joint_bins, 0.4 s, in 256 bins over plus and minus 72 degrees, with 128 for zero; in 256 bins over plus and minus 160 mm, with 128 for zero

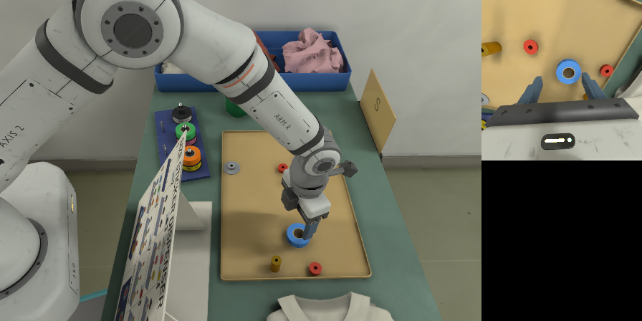R joints 5 47 96 0 37 -9, 628 -50 59, 0 1 -100, 6 -100 0, 73. Torso joints 489. Base. Camera 365 -398 720, 22 62 -75, 95 -32 1

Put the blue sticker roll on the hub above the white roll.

129 131 127 128 126 127 169 128 128 128 128
